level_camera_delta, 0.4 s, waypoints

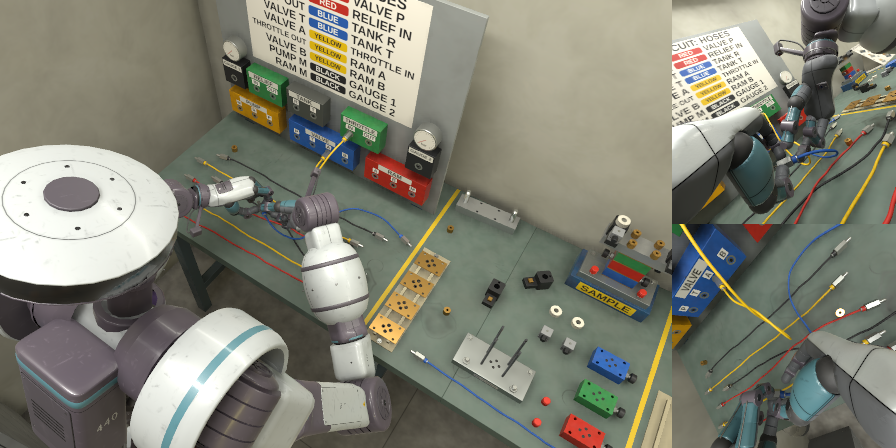R -158 1133 874, -85 35 40, 45 87 20, 15, tips 21 33 153, 23 83 155, 9 54 93. L -185 1145 902, 48 85 24, -76 53 -38, 2, tips 24 -41 133, 27 -71 136, 9 -56 79. Base. Camera 2067, 1 80 59, 100 -2 0

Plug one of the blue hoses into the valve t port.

R481510507505500503499t500500500i501500500m500500500 L500500500500500500498t501490496i502511494m500500501 B500500500
